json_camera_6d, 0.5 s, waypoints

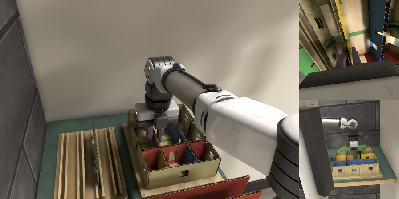R 13 117 662, -6 84 55, 96 -10 26, 17. Base. Camera 521, 6 -83 -55
{"arm": {"position": [0.013, 0.117, 0.662], "rotation": [-0.268, -0.540, 0.798, 0.961, -0.098, 0.257], "gripper": 0.017}, "base": [0.000, 0.000, 0.000]}

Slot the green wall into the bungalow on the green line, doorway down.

{"arm": {"position": [0.014, 0.109, 0.657], "rotation": [-0.269, -0.538, 0.799, 0.961, -0.098, 0.257], "gripper": 0.030}, "base": [0.000, 0.000, 0.000]}
